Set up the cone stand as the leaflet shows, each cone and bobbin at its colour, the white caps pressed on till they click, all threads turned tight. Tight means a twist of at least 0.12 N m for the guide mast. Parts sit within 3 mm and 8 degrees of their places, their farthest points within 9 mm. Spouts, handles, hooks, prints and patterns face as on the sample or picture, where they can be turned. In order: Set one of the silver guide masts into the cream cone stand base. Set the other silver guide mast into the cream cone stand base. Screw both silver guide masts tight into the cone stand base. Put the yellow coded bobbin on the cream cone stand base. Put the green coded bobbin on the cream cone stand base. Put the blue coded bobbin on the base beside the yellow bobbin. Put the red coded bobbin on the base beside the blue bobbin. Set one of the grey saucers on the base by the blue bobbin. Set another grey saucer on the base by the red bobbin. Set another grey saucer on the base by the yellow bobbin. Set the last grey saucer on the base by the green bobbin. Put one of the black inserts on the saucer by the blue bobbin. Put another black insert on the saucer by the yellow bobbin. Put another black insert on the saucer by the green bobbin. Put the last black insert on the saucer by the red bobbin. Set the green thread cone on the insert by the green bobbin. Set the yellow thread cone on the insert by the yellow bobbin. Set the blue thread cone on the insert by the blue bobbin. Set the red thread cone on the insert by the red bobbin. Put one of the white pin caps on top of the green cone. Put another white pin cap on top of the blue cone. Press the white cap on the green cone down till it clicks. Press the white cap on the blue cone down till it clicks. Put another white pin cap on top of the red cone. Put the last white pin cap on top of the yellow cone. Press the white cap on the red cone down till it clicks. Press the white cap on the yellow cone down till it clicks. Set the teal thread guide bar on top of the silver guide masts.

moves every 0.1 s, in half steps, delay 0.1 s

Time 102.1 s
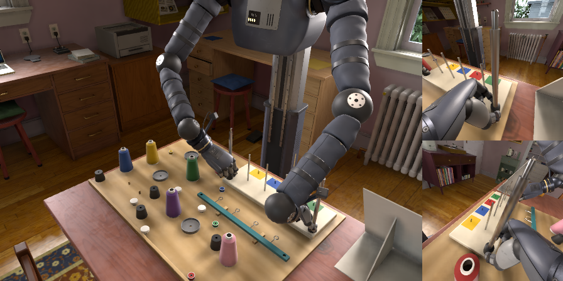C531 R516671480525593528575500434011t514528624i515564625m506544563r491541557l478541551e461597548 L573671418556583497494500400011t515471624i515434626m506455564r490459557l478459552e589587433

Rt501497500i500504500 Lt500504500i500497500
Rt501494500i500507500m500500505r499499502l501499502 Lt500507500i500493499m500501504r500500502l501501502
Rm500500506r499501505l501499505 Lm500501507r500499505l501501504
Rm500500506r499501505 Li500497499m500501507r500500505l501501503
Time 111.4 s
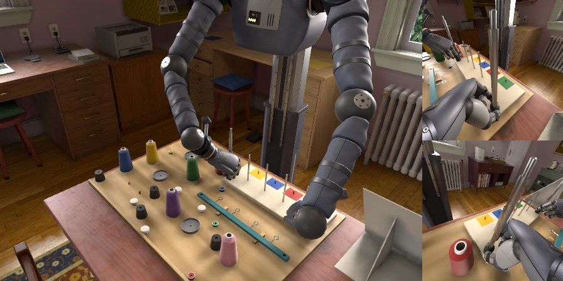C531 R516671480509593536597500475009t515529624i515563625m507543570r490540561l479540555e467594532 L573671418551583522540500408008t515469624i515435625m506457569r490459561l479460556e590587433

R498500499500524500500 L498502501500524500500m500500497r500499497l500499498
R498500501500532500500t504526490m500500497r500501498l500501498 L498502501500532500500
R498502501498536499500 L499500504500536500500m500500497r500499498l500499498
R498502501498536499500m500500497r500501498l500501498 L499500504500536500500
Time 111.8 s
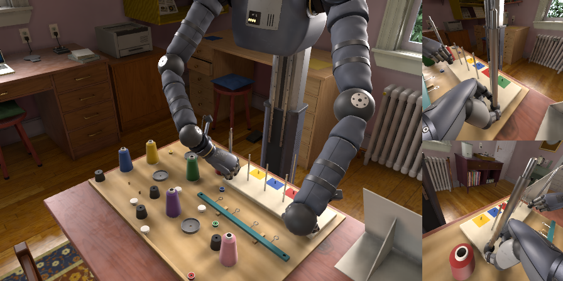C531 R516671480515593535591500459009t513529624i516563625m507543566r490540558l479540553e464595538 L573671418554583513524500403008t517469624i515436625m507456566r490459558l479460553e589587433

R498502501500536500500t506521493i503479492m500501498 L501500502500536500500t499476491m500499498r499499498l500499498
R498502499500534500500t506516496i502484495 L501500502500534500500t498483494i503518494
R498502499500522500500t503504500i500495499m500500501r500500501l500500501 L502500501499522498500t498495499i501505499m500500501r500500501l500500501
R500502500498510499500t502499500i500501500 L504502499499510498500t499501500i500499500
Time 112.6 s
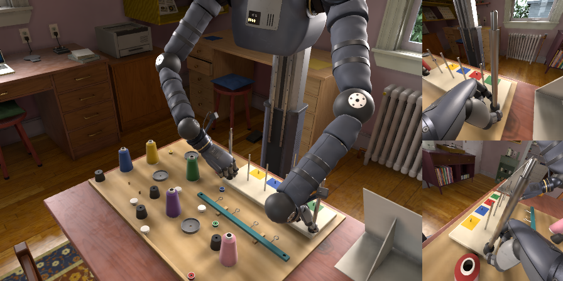C531 R516671480525593528575500434012t511527624i516566626m507544565r490541558l478541552e460596548 L573671418556583496494500400013t519472625i515432625m507456564r490458558l478459553e589587433

R500502500t503493501i499506500m500500506r500499506l501497503 Lt497506500i500495500m500500506r500503504l500501503
Rt502497500m500500506l501498504 Lm500500506r500501506
R499500498t502500500m500500505r500500504l500500502 Lm500500505l500500502
R494490492t501501500r500500502l500500502 Lt499500500r500499503
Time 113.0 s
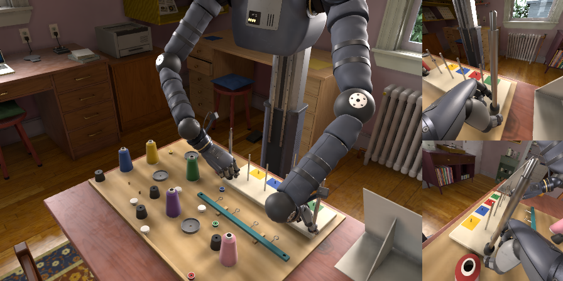C531 R516671480525593528575500434023t514520624i515573625m507543571r491540562l479539555e460596548 L573671418556583496494500400023t516479625i515427625m507457570r490461562l478460555e589587433

R486478490r500500502l500500502 Lt499500500r500500502l500500502
R475464493502502501500r500500502
R462456501502508499500i500499500l500500502e462472516 Lm500499501l500500502
R447454524503518497500t501507499i501492498r499500500 Ll501501502
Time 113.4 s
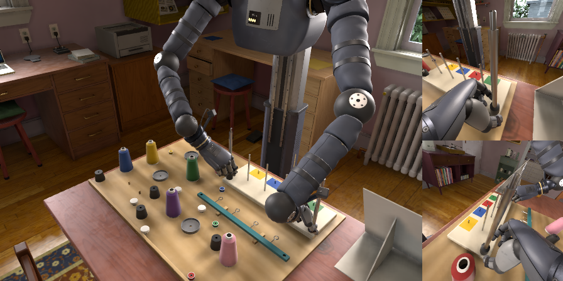C531 R513666478525593528575500434022t515521624i515573626m507543574r491540565l478539558e458594548 L573671418556583496494500400023t515479625i515427625m507457573r490460566l478460558e589587433

R436458546504526495500t500503500i500497500r499500500
R434464560504532493500t501508499i501491499m500501499r500500499l501500500
R435466562504536493500t500498501i500502501m499501501r500500501l501500501
R435472562506536493500
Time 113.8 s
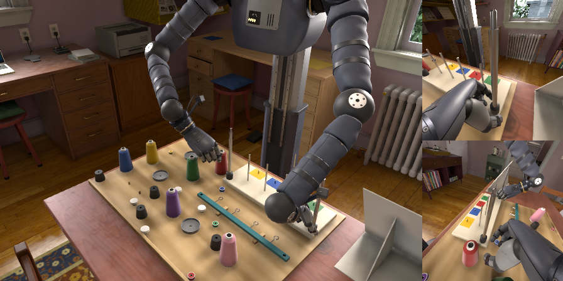C531 R501656486532591525562499421015t515526624i516568625m507543573r490540565l478539559e448588563 L573671418556583496494500400023t515479625i515427625m507456574r490460566l479461560e589587433

R435476564504536493500t500497501m500500501
R435482564504536493500t500499500i499502500
R434486566504536493500e486448590
R434492568502536492500e491446585
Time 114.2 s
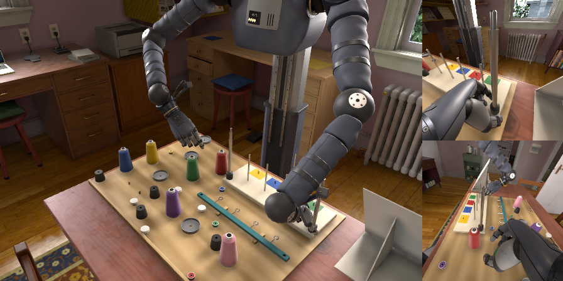C531 R487650499542589517538500408018t515524625i516570626m506544574r490540567l479539560e443580584 L573671418556583496494500400023t515479625i515427625m507456574r490460566l479461560e589587433

R434498568502536492500e499448581
R434504568500536492500e505452575
R434510568500534492500
R434520566500534492500
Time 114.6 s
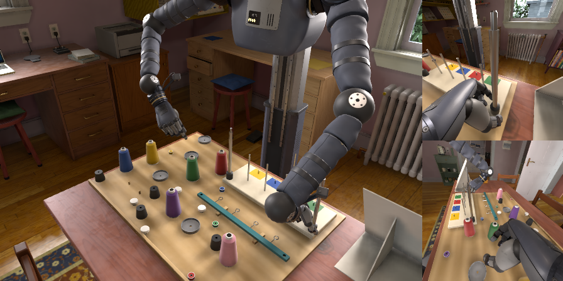C531 R473649513551586506512500401018t515524624i515570625m507544574r490540567l479539560e442569602 L573671418556583496494500400023t515479625i515427625m507456574r490460566l479461560e589587433

R440530561500534492500
R451546552500534492500
R463560539500532494500
R481576521500528494500
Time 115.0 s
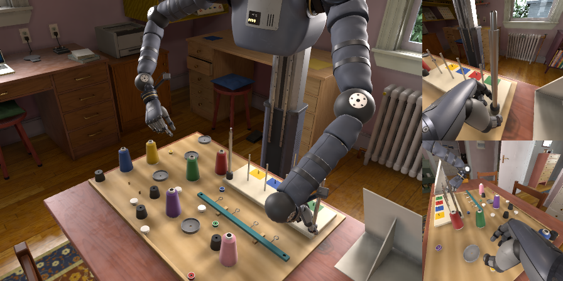C531 R460655525556583492486500401018t515524624i515570625m507544574r490540567l479539560e446565612 L573671418556583496494500400023t515479625i515427625m507456574r490460566l479461560e589587433

R493580508499522496500
R499564502499514498500
R500542500
R500520500
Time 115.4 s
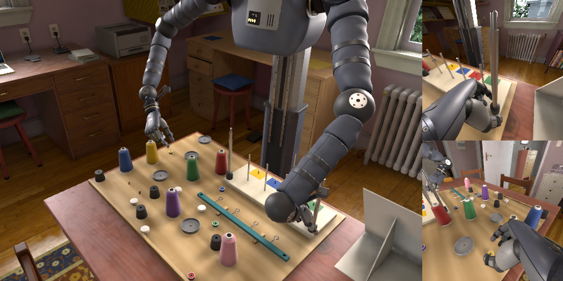C531 R458669528557581482470500404018t515524624i515570625m507544574r490540567l479539560e453576612 L573671418556583496494500400023t515479625i515427625m507456574r490460566l479461560e589587433

hold
R500502500
hold
R502506501
R500516500
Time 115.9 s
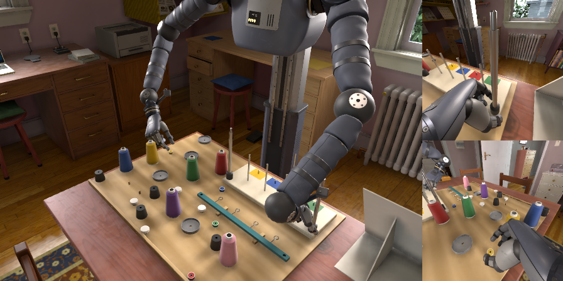C531 R458672528556581482470500405018t515524624i515570625m507544574r490540567l479539560e455578611 L573671418556583496494500400023t515479625i515427625m507456574r490460566l479461560e589587433

R500526500
R500530500e504514487
R500528500t500505500i500495500
R500520500
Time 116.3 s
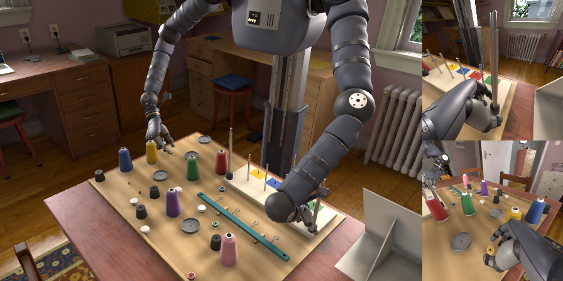C531 R458676528556581482470500405018t515524624i515570625m507544574r490540567l479539560e456581609 L573671418556583496494500400023t515479625i515427625m507456574r490460566l479461560e589587433

R500512500t500505500i500494500
Rt500504500i500494500
R500504500t500504500i501494500
Rt500504500i501494500
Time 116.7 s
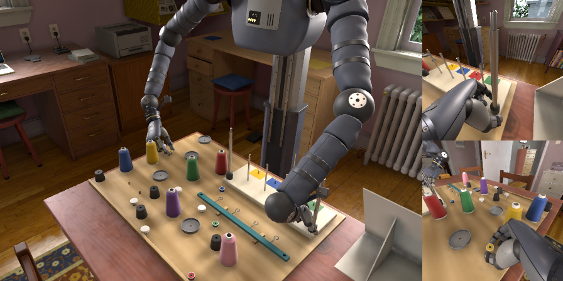C531 R458679528556581482470500405009t515529624i515564626m507544574r490540567l479539560e457583608 L573671418556583496494500400023t515479625i515427625m507456574r490460566l479461560e589587433

Rt500504500i501494500
Rt500504499i500495499r500500499l500500499
Rt500508497i501492496m500500497r500500497l500500498
Rt500510497i501491496l501500497
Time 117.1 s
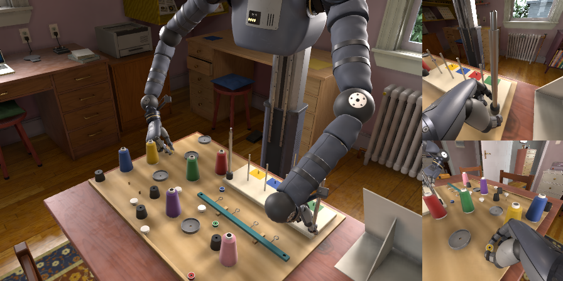C531 R458679528556581482470500405006t515531625i516560626m507544574r490540566l479539560e457583608 L573671418556583496494500400023t515479625i515427625m507456574r490460566l479461560e589587433

Rt500506498i501495498m500500497r500500497
R500500500m500500497r500500497l501500497 L498500499
R502488499m500500497r500500497 L492490500
R507472496m500500497r500500497l500500498 L479478500500498500500
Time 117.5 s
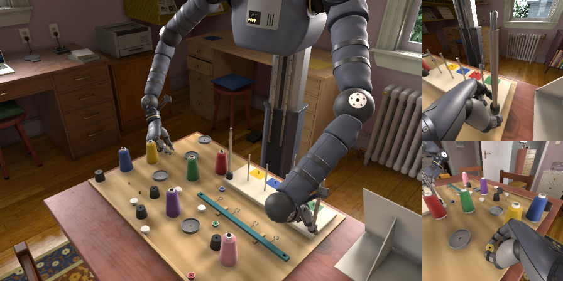C531 R458679528556581482470500405005t515531624i516560625m507544571r490540563l479539556e457583608 L573671418556583496494500400023t515479625i515427625m507456574r490460566l479461560e589587433

R524456488 L460470501501494504500
R546444478500502500500m500500498r500501498l500501499 L443468502500488506500t500499500i500501500
R564440469500504500500 L439478503501478511500t500495499i501505499m500500499
R571442465500504500500t501507498i501494498m500500498r500501499l500501499 L443492504500472515500t500497500i500503500m499500500
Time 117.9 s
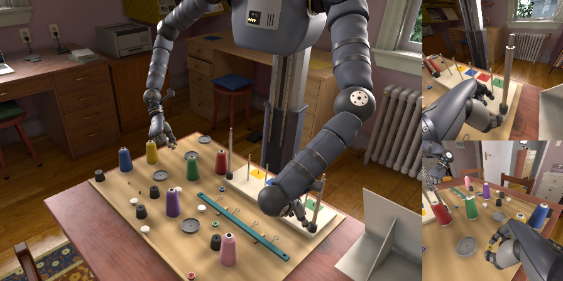C531 R463669525556581482470500405006t515531624i516560625m507544568r490540560l479539554e454577612 L565665418554584499498500400023t515479625i515427625m507456574r490460566l479461560e588585431

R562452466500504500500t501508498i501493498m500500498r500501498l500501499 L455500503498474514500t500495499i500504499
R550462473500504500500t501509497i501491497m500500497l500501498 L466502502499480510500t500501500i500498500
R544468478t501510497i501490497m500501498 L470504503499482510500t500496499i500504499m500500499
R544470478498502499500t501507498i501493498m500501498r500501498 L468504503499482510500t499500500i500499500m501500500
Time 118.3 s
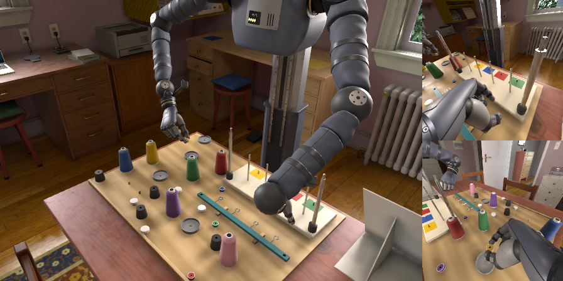C531 R476659519555581481467500406005t515532624i516560625m507544565r490541558l478541553e447569610 L554663419545589507516500401017t515475624i515430625m506456574r490460566l479461560e586585432

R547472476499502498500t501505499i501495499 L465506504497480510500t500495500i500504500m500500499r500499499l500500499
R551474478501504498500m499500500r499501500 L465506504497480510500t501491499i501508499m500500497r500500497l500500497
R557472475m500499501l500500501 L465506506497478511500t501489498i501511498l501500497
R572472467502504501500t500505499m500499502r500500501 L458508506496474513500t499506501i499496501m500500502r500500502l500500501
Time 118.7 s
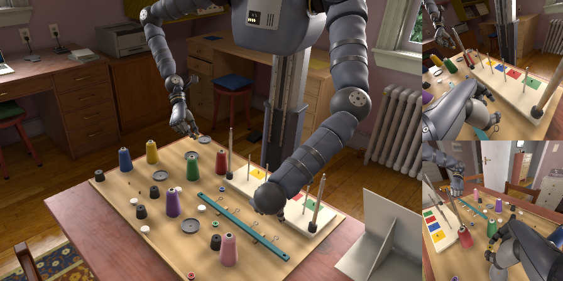C531 R486652513555581478464499407006t516532624i516560626m507545563r490542557l478541552e438564600 L547664420538592512530500405010t516470624i516434624m506456572r490460565l479461558e586586432

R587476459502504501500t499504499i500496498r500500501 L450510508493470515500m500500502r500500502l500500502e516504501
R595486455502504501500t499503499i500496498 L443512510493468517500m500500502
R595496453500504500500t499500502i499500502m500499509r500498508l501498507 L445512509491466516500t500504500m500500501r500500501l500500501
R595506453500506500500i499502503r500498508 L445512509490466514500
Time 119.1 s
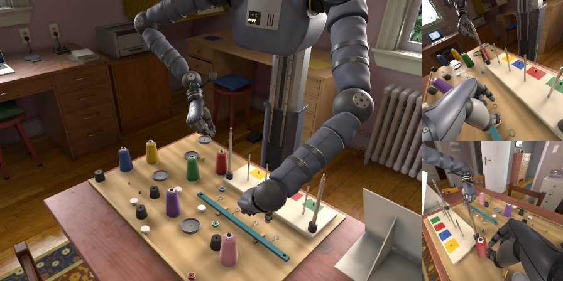C531 R504646505554581478461500408000t515538623i517553623m507544565r490542558l478541553e436569586 L536666422525596514550500413017t515475624i515431625m506456573r490460565l479461559e589587433

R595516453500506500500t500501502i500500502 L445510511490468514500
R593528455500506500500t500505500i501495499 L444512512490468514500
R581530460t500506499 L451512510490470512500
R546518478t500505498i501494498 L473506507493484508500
